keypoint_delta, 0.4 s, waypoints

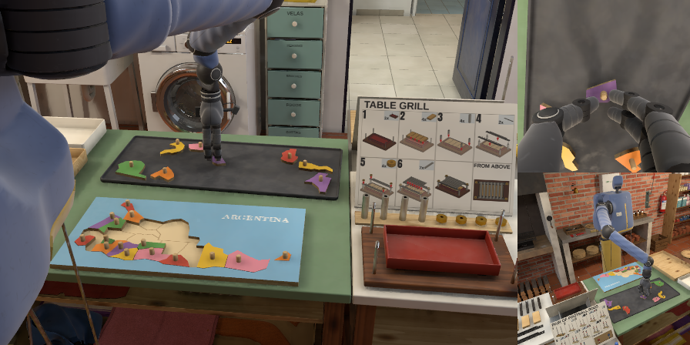R -156 827 1551, -1 100 -4, 1 -4 -100, 14, tips 0 -19 177, 15 17 178, -15 17 178. Base. Camera 1670, -1 50 86, 100 2 0

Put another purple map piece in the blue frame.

R500506500501500496501500505t500502500i500498500m500498500
